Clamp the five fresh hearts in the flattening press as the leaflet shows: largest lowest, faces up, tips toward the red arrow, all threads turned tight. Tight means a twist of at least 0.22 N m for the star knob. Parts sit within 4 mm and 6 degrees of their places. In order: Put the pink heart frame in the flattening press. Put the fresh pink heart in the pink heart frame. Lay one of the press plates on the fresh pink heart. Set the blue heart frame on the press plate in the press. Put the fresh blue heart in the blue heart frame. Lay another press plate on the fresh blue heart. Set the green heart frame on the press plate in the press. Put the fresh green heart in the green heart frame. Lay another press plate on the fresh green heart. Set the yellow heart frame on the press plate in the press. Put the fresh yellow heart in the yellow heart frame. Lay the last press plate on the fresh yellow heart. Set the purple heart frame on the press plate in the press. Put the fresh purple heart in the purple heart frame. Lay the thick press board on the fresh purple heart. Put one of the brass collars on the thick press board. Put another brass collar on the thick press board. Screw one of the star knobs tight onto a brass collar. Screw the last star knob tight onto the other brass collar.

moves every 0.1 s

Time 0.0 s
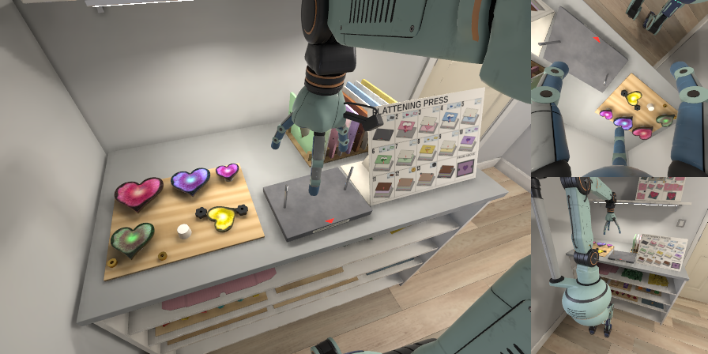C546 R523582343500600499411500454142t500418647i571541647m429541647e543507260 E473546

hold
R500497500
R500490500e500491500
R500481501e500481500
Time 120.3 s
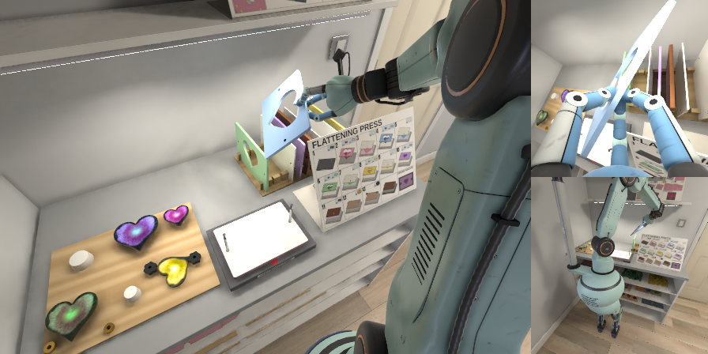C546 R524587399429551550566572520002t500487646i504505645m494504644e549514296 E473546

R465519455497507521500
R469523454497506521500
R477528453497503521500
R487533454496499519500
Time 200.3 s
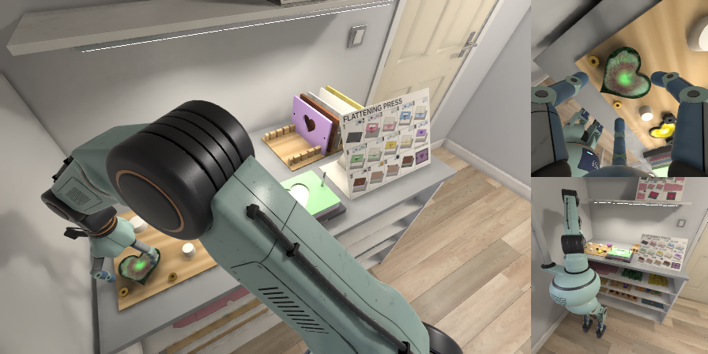C546 R415649322501600500554500584095t500444646i549528647m452528647e482540293 E473546

hold
R500502500t500503500i496498500m504498500
R501511502
R502521503501500501500t500503500
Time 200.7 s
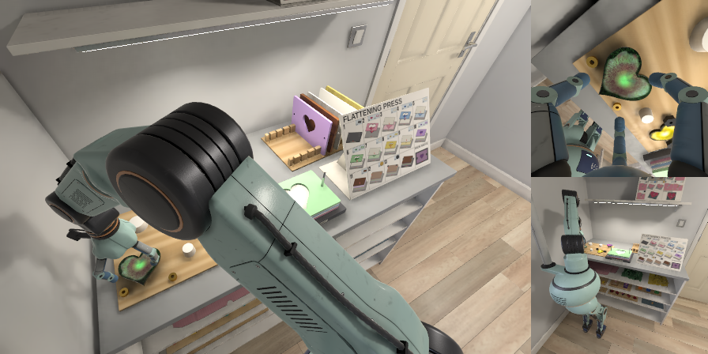C546 R416653323500600500554500584090t500447646i546526647m454527647e481541293 E473546

R502524502t500502500i496497500m504497500
R502521501t500508500i489493499m511493499
R501518501t500501500i501500500m499500500
R500516501t500499500i503502500m497502500
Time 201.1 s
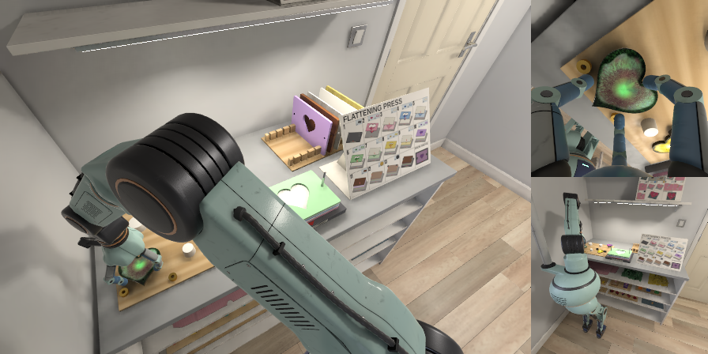C546 R416662323500600500554500584079t500451646i541523647m459523647e479545295 E473546

R500509501
R500503500
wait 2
Rt500505500i496498500m504497500
hold
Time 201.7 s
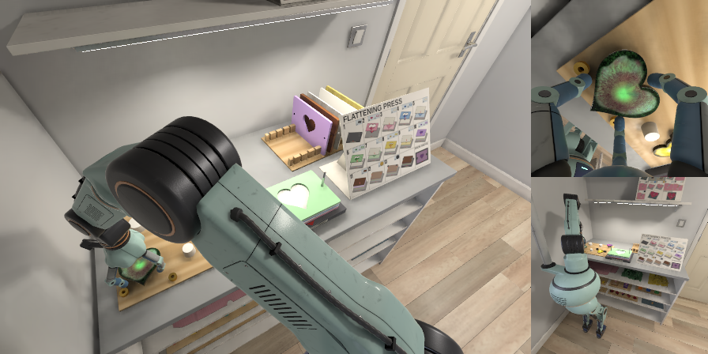C546 R416663323500600500554500584086t500449646i545526647m456526647e478546295 E473546

Rt500505500i496498500
Rt500505500i496498500m504498500
Rt500505500i496498500m505498500
Rt500505500i496498500
Rt500499500i500499500m505498500
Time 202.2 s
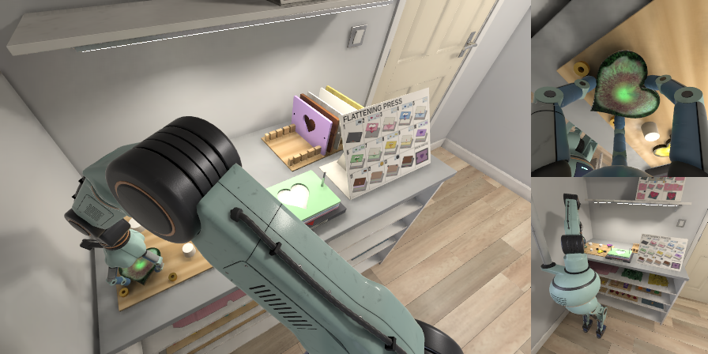C546 R416663323500600500554500584074t500456647i540523647m461523647e478546295 E473546

Rt500503499i496497499m504498499
Rt500506499i491495498m508495498
Rt500508499i490495498
R500499500
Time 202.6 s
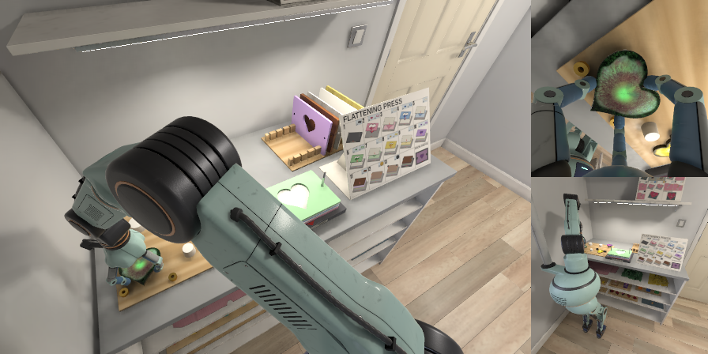C546 R416663323500600500554500584072t500457646i539523646m462522646e478546295 E473546

R501491500500501500500i491495499
R502483500m508496499
R509481502
R519483505
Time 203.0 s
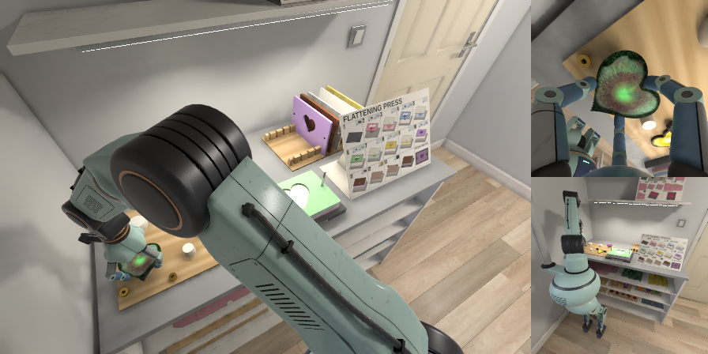C546 R419657324499600500555500584072t500457646i539523646m462522646e481542294 E473546

R531487509499500499500
R540490511499499499500
R537493510
R527495507
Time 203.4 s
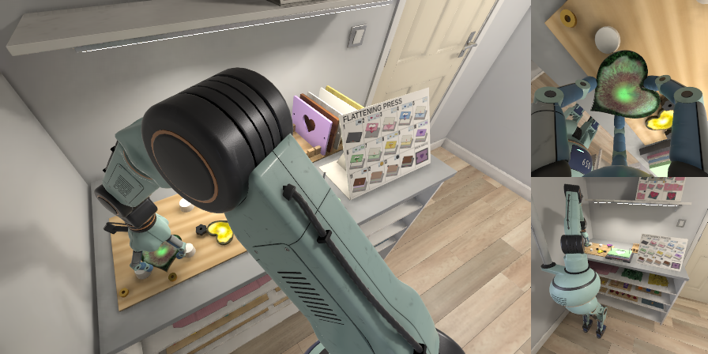C546 R433653328500600500554501584072t500457646i539523646m462522646e490533295 E473546

R514497503
hold
hold
hold
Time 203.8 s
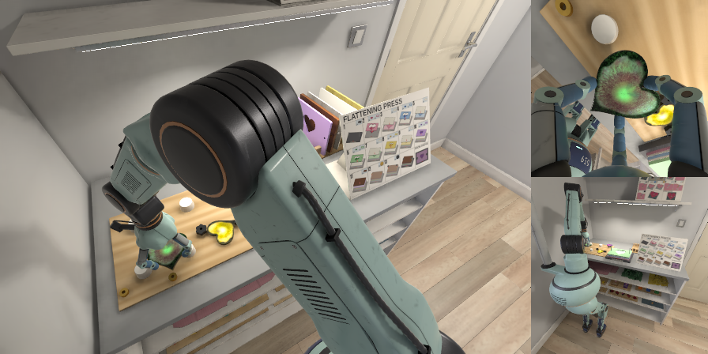C546 R437652329500600499554500584072t500457646i539523646m462522646e493532296 E473546

hold
B501498500
B502493500
B503488500
B505483500
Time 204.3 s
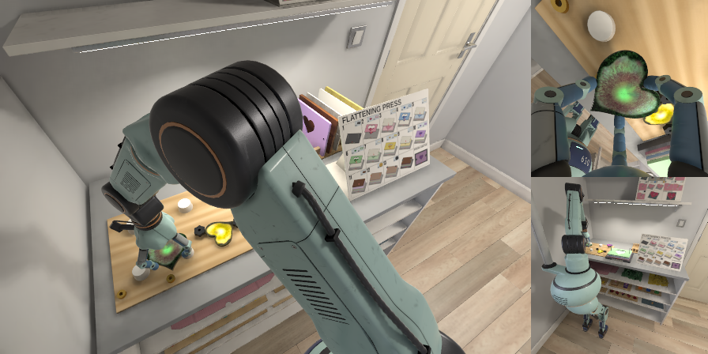C546 R437652329500600500554500584072t500457646i539523646m462522646e494532297 E473546

B506478500
B507474500
B508471500
B509468501
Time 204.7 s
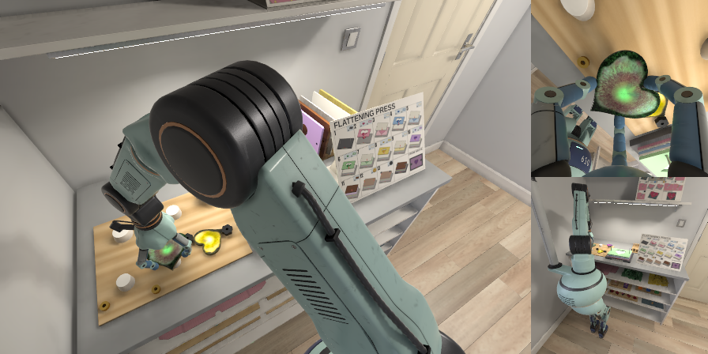C546 R437652329500600500554500584072t500457646i539523646m462522646e494532297 E473546

B510466501
B511465500
B510464500
B510463500
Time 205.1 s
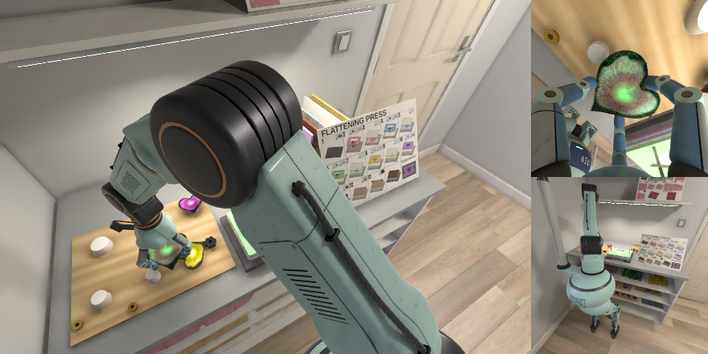C546 R437652329500600499554500584072t500457646i539523646m462522646e493532296 E473546

B510464500
B510466500
B509469500
B508472500
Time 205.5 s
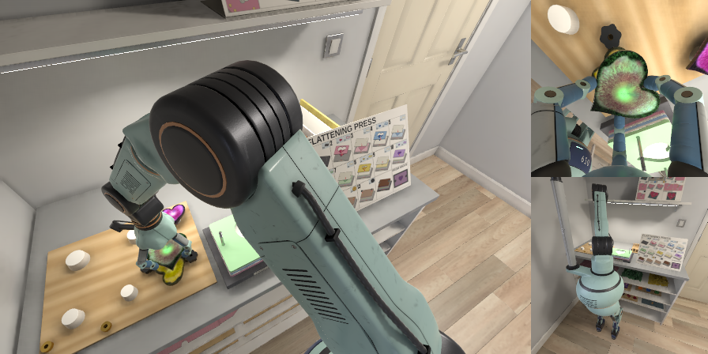C546 R436652328500600499554500584072t500457646i539523646m462522646e492532295 E473546

B507474500
B507478501
B505482501
Ri492494499 B504487500
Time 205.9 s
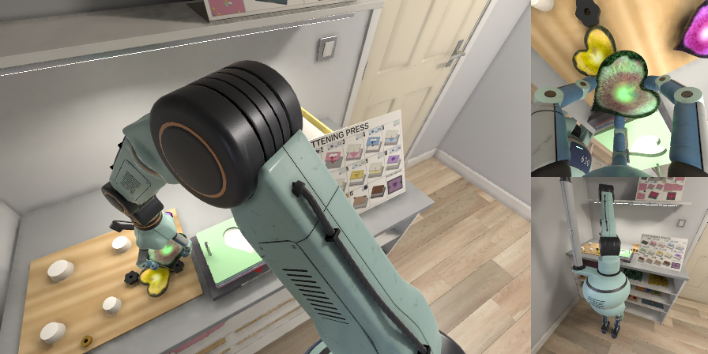C546 R436652328500600499554500584072t500457646i539523646m462522646e492532295 E473546

B502492500
hold
hold
hold
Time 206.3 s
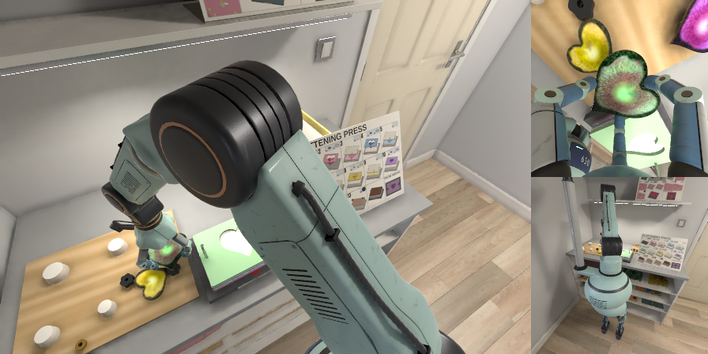C546 R436652329500600499554500584072t500457646i539522646m463522646e492532296 E473546

hold
hold
R507490507496498499500
R514478515491495497500
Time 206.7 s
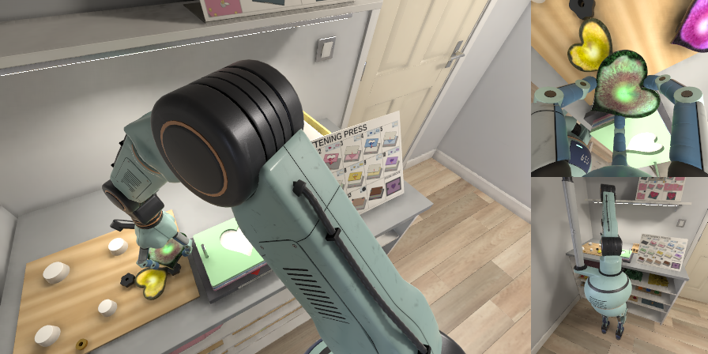C546 R438650330501600497553502585072t500457646i539522646m463522646e494532297 E473546

R523468523487493496500
R531464526485493495500
R542467521488495496500
R551476514493499498500
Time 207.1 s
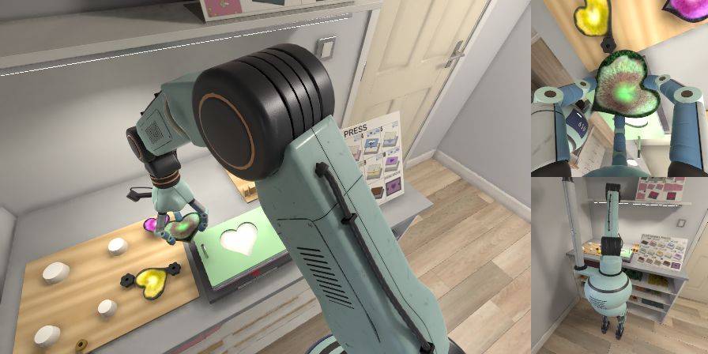C546 R451636338508597479546516588072t500457646i540522646m463522646e502529302 E473546

R557492508501502500500
R559508503508504502500
R554522500514505504500
R546531499517505504500
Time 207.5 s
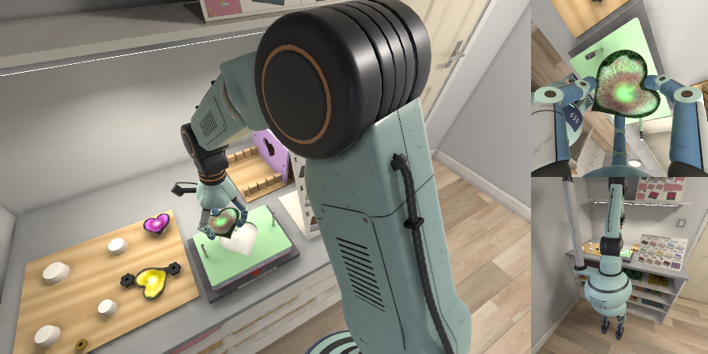C546 R476639341503599488550509586072t500457646i540522646m463522646e516520297 E473546

R529531499512503502500
R513527500506501501500
R504517500
hold
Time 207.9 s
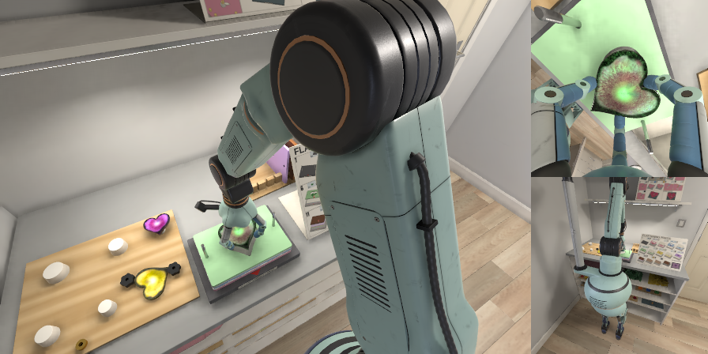C546 R484650341500600499552501585072t500457646i540522646m463522646e517520298 E473546

hold
hold
R500507501500501500500
R500514501i491495499m506495499
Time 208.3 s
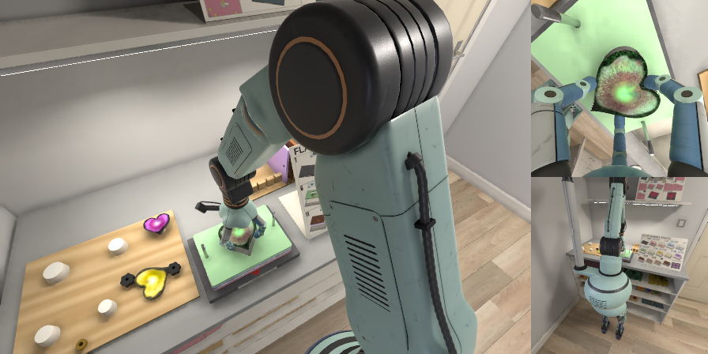C546 R484651341500600499552501585072t500457646i540522646m463522646e517520299 E473546

R501513500500501499500
R501509500
hold
R500501500
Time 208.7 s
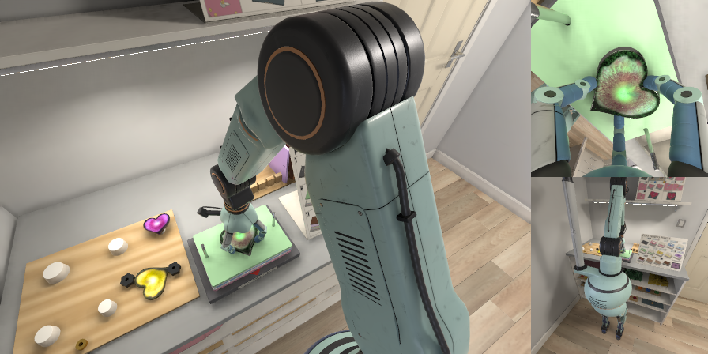C546 R484655341501600499553500585072t500457646i539523647m462521646e515522301 E473546

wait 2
Rt500503500i496497500m504498500
R500500500t500499500i500500501m501500500
Rt500498500i502501500m498501500
Rt500496500i504502500m496502500
Rt500494500i506503500m494504500
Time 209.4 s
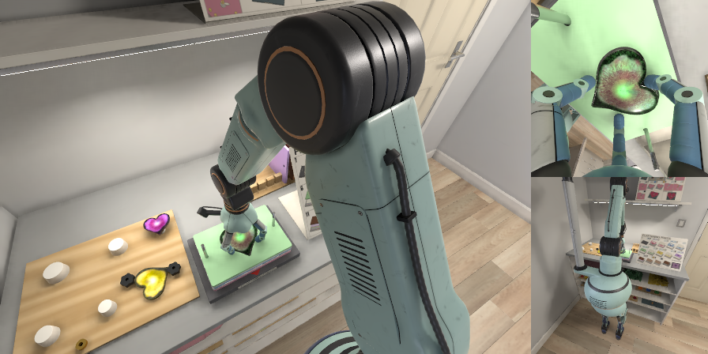C546 R484655341501600500553500585076t500454647i541523647m460522647e515522301 E473546

Ri506503500
Ri505503500m497502500
Rt500499500i503502499
Ri501501500
Ri498499500
